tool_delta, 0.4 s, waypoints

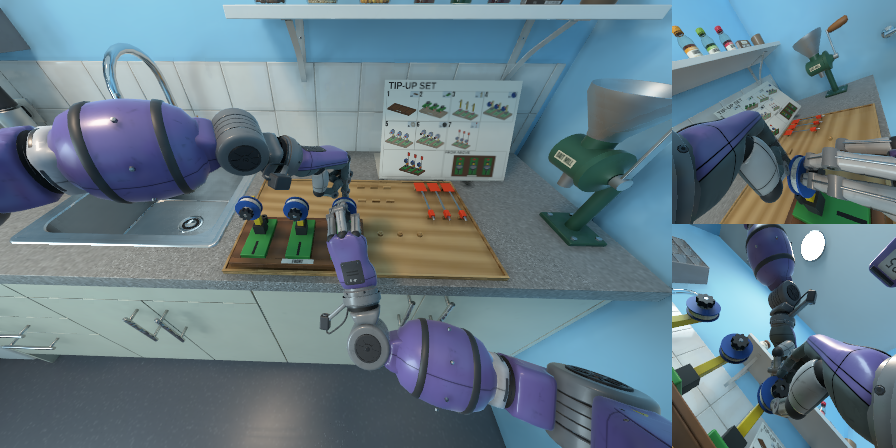R 16 302 330, 4 -2 100, -32 -95 0, 31, tips 15 24 124, 24 70 126, 7 69 125, -10 41 66. L 16 280 379, 33 93 14, -74 34 -58, 0, tips 21 -44 80, 17 -48 125, 6 -44 74, -10 -40 66. Base. Head 2 44. Camera 424, 0 69 72, 100 0 0

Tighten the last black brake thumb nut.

R499500501500500410501t500499500i500500500m500500500r500500500 L499503506499500500500t500500500i500502499m500500501r500500500 B500500500
